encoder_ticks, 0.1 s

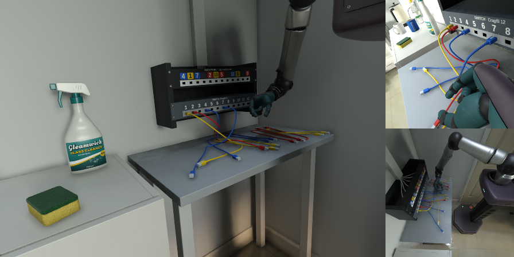R joints 28 85 -5 65 -125 -83 91, 472 -65 905, -56 60 -57, 73 68 0, 11, tips 15 28 124, 15 65 126, 7 43 74, -10 40 66, -21 39 59. Torso joints 871. Base. Camera -43 588 1031, 82 -53 -20, -56 -83 -8
2370,3018,1991,2785,628,1106,3083,11,15,28,124,15,65,126,7,43,74,-10,40,66,-21,39,59,871,0,0,2048

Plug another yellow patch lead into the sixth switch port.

2308,3052,1974,2687,506,1060,3006,11,15,28,124,15,66,126,7,43,73,-10,40,66,-22,39,60,871,0,0,2048
